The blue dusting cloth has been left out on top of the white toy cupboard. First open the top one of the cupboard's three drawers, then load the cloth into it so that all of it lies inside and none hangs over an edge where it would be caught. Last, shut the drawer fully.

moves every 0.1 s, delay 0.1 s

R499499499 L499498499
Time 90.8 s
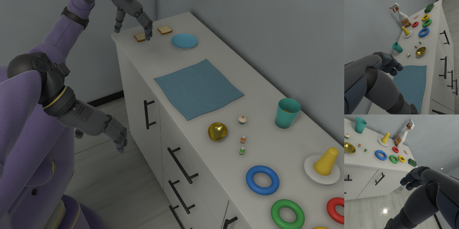C547 R460633356500600501595500470083t517489604i526592607m507592607e423591287 L471631456500600500405500531083t517511604i526408607m507408607e415643499

R499502499e505508499 L499502499e508507499
R500510499e512520499 L500510499e518520496
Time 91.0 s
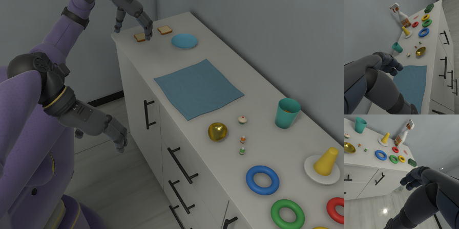C547 R460633356500600501595500470083t517489604i526592607m507592607e423591287 L471631456500600500405500531083t517511604i526408607m507408607e415643499

R501519499e517530499 L502518498e525531494
R501522499e518533499 L501521498500500501500e525535493
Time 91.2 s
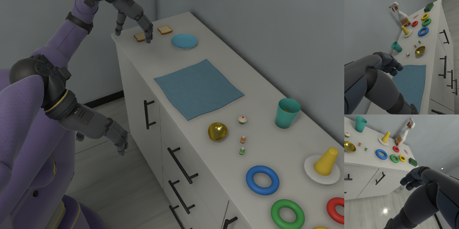C547 R460636356500600501595500470083t517489604i526592607m507592607e426595287 L471635456500600500405500531083t517511604i526408607m507408607e418648499

R498520500e516530499 L498519499e520531494
R496514500e512524500 L496514500500500499500e511523496
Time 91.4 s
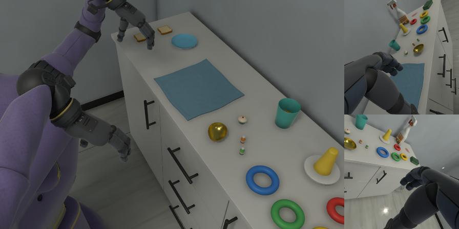C547 R461642355500600501595501470083t517489604i526592607m507592607e430603286 L472640456499600500405499531083t517511604i526408607m507408607e424656497

R495506500e509517501 L495507500
Re504507501 L496500500
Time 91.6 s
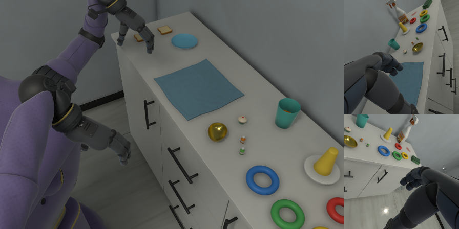C547 R460645355500600501595500470083t517489604i526592607m507592607e433609287 L471643456500600500405500531083t517511604i526408607m507408607e427662496

hold
hold
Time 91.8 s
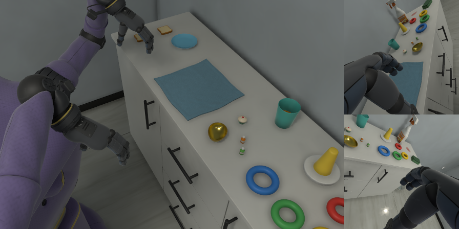C547 R459644356500600501595500470083t517489604i526592607m507592607e433610287 L471643456500600500405500531083t517511604i526408607m507408607e427662496

hold
R500500500t500501500i500499500m500499500
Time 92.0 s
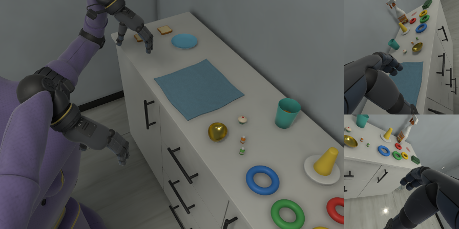C547 R460645356500600501595500470083t517489604i526592607m507592607e433609287 L471643456500600500405500531083t517511604i526408607m507408607e427662496

R503506501502497499500t500511501i500488500m500488500e500501496
R507514503503493498500e500502492
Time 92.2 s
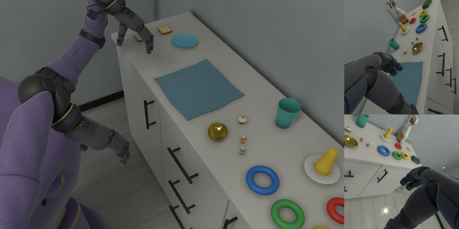C547 R460646356500600502596500471081t517492605i526589607m507589607e433609286 L471643456500600500405500531083t517511604i526408607m507408607e427662496

R512523504504489498500t500515501i500489500m500489500e505511489
R516530507505485497500t500513500i500489500m500489500
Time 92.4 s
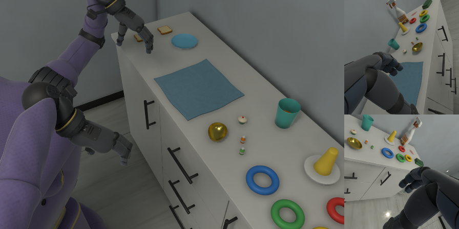C547 R463651357502600505598499479064t517500605i526581607m507581607e434611284 L471643456500600500405500531083t517511604i526408607m507408607e427662496

R518534507506484497500t500513500i500488500m500488500
R518534508507484497500t500511500i500488500m500488500
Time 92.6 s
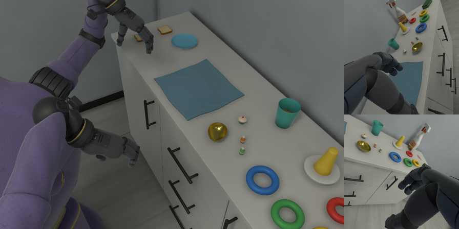C547 R468659359503600509600497491049t517509606i526574607m507574607e437617281 L471643456500600500405500531083t517511604i526408607m507408607e427662496

R518533508507484496500t500505500i500495500m500495500
R518533508506484496500t500503500i500495500m500495500
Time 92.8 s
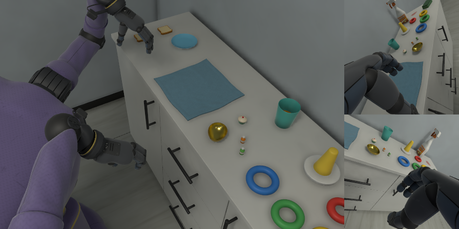C547 R471664361504599513600496500040t517513606i526568607m507568607e438621279 L471643456500600500405500531083t517511604i526408607m507408607e427662496

R519533507506484497500t500498500i500499500m500499500
R519534508506484497500t500507499i500493498m500496499e508541488
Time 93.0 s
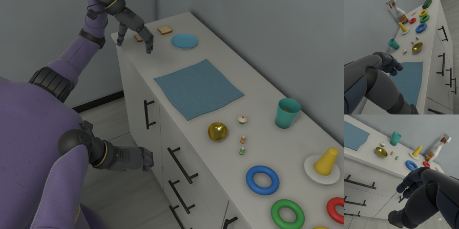C547 R477674363505598519598492515037t517514606i526566607m507566607e441632275 L471643456500600500405500531083t517511604i526408607m507408607e427662496

R519533508507485496500t500502500i500498500m500498500e507544491
R519533508507485496500t501511498i500492498m500495499e504539492
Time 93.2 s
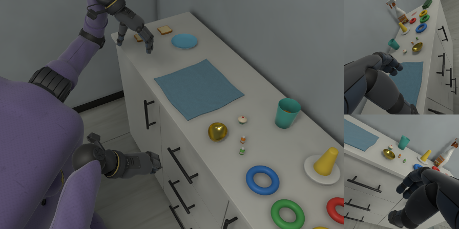C547 R482681365505597524596488526031t517517605i526564606m507564606e443641273 L471643456500600500405500531083t517511604i526408607m507408607e427662496

R519534507506484497500t500499500i500501500m500501500
R519533507506484497500
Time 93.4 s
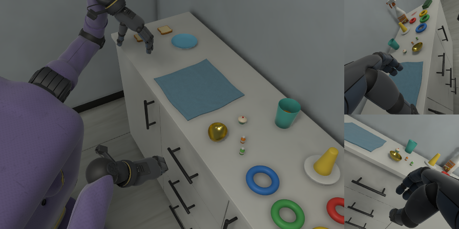C547 R485687367505596528593485535026t517520605i526562606m507562606e443645272 L471643456500600500405500531083t517511604i526408607m507408607e427662496

R519533508507484497500
R519533508507484497500
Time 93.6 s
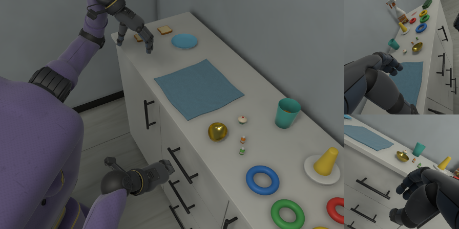C547 R490695368503594533587482545031t517518605i526564606m507564606e443652272 L471643456500600500405500531083t517511604i526408607m507408607e427662496

R518532508506485497500
R517530508506485497500
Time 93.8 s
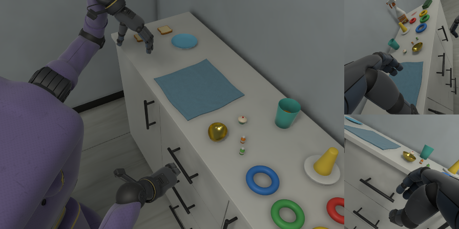C547 R494703370500593537581478554033t517517605i526565606m507565606e444658273 L471643456500600500405500531083t517511604i526408607m507408607e427662496

R514523506505489497500
R510514503504493497500
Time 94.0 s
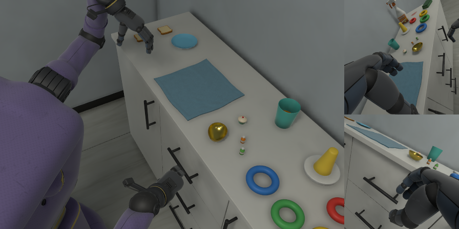C547 R499710372498591542573473562033t517516605i526565606m507565606e445662277 L471643456500600500405500531083t517511604i526408607m507408607e427662496

R504506501502496498500
hold
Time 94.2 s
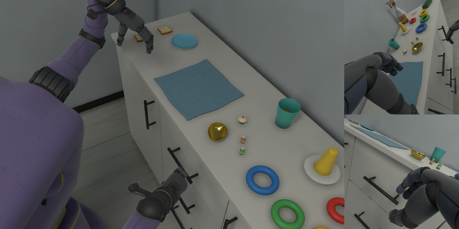C547 R500712372498590543571471564033t517516605i526565606m507565606e445664278 L471643456500600500405500531083t517511604i526408607m507408607e427662496

hold
R498499500
R498500501
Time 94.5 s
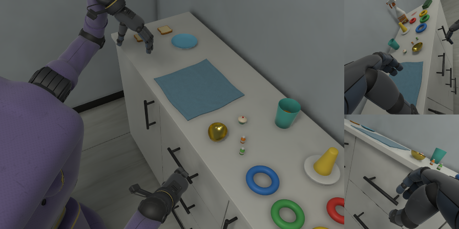C547 R500712373498590543571471564033t517516605i526565606m507565606e445665278 L471643456500600500405500531083t517511604i526408607m507408607e427662496

R501504508501502498500
R505508516502504497500
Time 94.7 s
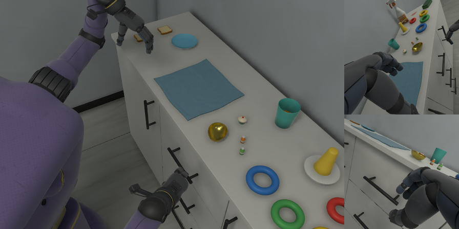C547 R501713373499590543571470564033t517516605i526565606m507565606e445665280 L471643456500600500405500531083t517511604i526408607m507408607e427662496

R508513526503505496500e501523525
R510516533505507494500e497540531
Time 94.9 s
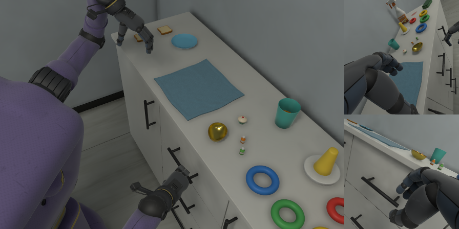C547 R502715376501590544572468562033t517516605i526565606m507565606e445666282 L471643456500600500405500531083t517511604i526408607m507408607e427662496

R512518535505508493500e492545537
R512519533505508493500e489540541
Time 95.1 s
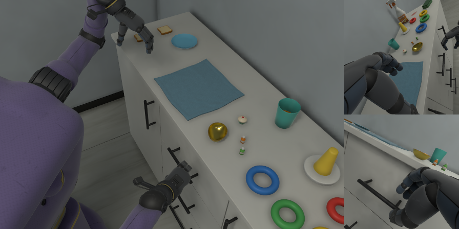C547 R505719384507588547573463557033t517516605i526565606m507565606e445674288 L471643456500600500405500531083t517511604i526408607m507408607e427662496

R509520526504506495500e489530537
R506522517502504496500e490521530
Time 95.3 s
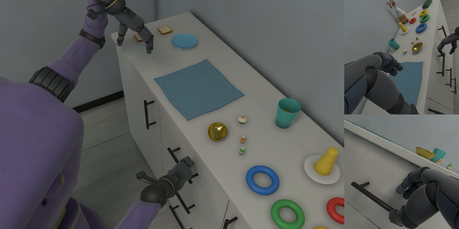C547 R508723391514586550575458552033t517516605i526565606m507565606e443683297 L471643456500600500405500531083t517511604i526408607m507408607e427662496

R504521508
R501519503501501499500
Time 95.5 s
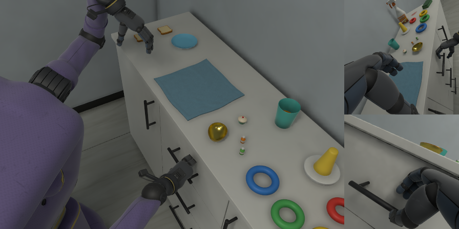C547 R510730396518584550575455548033t517516605i526565606m507565606e440689305 L471643456500600500405500531083t517511604i526408607m507408607e427662496

R499516500
R499515499
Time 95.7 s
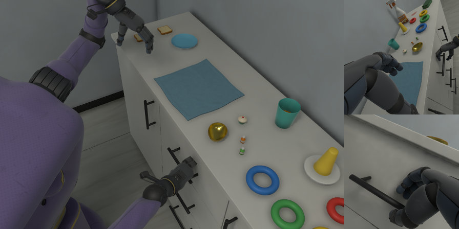C547 R510733396519584551575454548033t517516605i526565606m507565606e439690306 L471643456500600500405500531083t517511604i526408607m507408607e427662496

R499508500
Rm500500501
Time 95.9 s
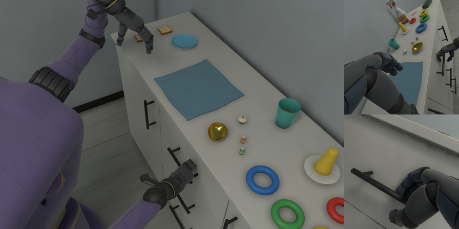C547 R510737396519584551575454548033t517516605i526565606m507565606e439691308 L471643456500600500405500531083t517511604i526408607m507408607e427662496

hold
hold
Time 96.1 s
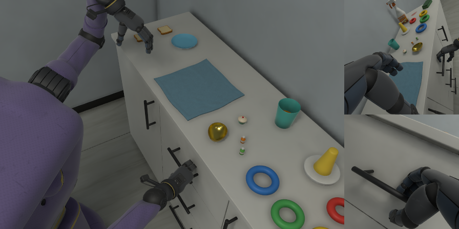C547 R511737396520584551575453548032t517516605i526564606m507564606e438691309 L471643456500600500405500531083t517511604i526408607m507408607e427662496

Rt500504500i500495500m500495500
hold
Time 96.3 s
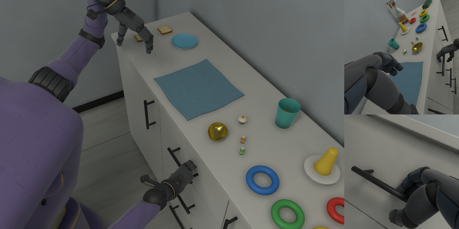C547 R511737396520583551575453547032t517516605i526564606m507564606e438691309 L471643456500600500405500531083t517511604i526408607m507408607e427662496

Rt500504500i500495500m500495500
Rt500503500i500495500m500495500
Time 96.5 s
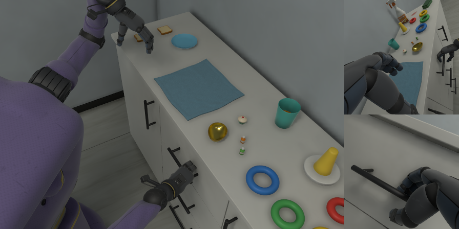C547 R511738396519584551575454547027t517519605i526561606m507561606e438691309 L471643456500600500405500531083t517511604i526408607m507408607e427662496

Rt500503500i500495500m500495500
Rt500503500i500495500m500495500
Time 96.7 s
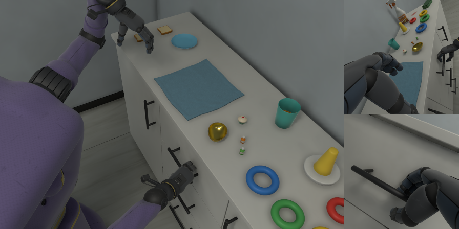C547 R511738396519584551575454548022t517520605i526558606m507558606e439691309 L471643456500600500405500531083t517511604i526408607m507408607e427662496

Rt500503500i500495500m500495500
Rt500504500i500495500m500495500
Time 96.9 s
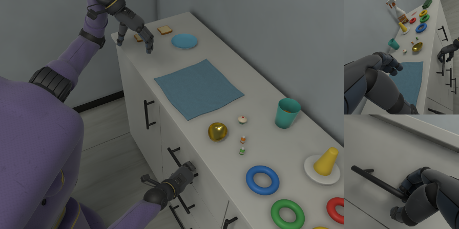C547 R511738396519584551575454548017t517522605i526555606m507555606e439690309 L471643456500600500405500531083t517511604i526408607m507408607e427662496

Ri500495500m500495500
Rt500498500i500501500m500495500
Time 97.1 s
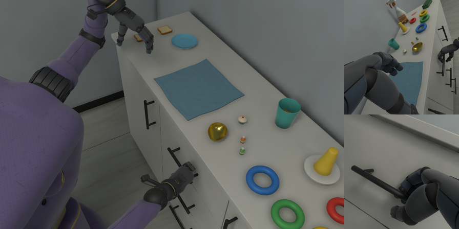C547 R511738396519584551575454548013t517524605i526552607m507552607e439690309 L471643456500600500405500531083t517511604i526408607m507408607e427662496

Rm500494500
hold
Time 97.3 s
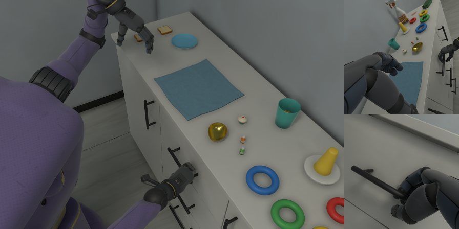C547 R511738396519584551575454548012t517523605i526551607m507551607e439690309 L471643456500600500405500531083t517511604i526408607m507408607e427662496

Rt500499500
Ri500502499m500494499
Rm500493499
hold
Rt500501500i500499499m500498499
Rt500509498i500493497m500496498
Rt502520494i500486493m500492496
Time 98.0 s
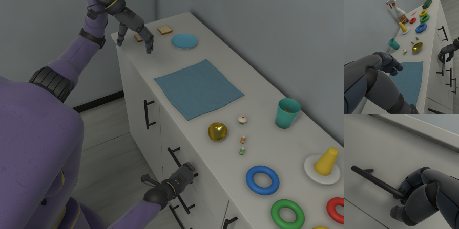C547 R511738396519584551575454548013t517522605i526551607m507551607e439690309 L471643456500600500405500531083t517511604i526408607m507408607e427662496

Rt503529488i500479488m500488494
Rt503525488i500479488m500488495
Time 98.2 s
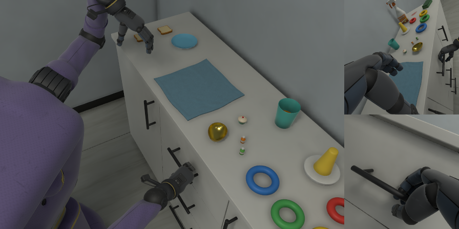C547 R511738396519584551575455548000t518534602i526547605m507547605e439690309 L471643456500600500405500531083t517511604i526408607m507408607e427662496

Ri500481489m500490496
R496497498
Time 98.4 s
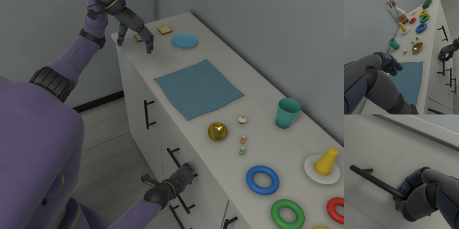C547 R511738396519584551575455548000t518538601i526545604m507545604e439690309 L471643456500600500405500531083t517511604i526408607m507408607e427662496

R491497496t503518491i500481489m500490496
R485497492500499500500t503519490
